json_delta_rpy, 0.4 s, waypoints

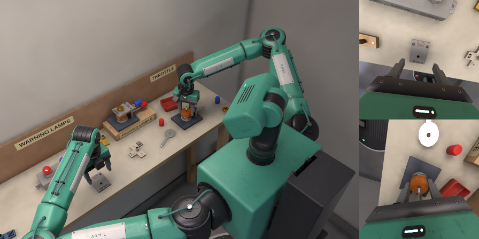R 564 -172 53, 0 0 -100, 86 51 0, 47. L 514 316 68, 1 -1 -100, 4 -100 1, 76. Base. Camera -247 549 1041, 55 -46 -69, -66 -75 -2

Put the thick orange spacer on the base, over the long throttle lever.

{"right": {"position": {"x": 0.7, "y": -0.2, "z": -5.8}, "rotation": {"roll": -0.2, "pitch": -0.1, "yaw": 0.0}, "grip": 0.33}, "left": {"position": {"x": 0.0, "y": -0.4, "z": 0.1}}}
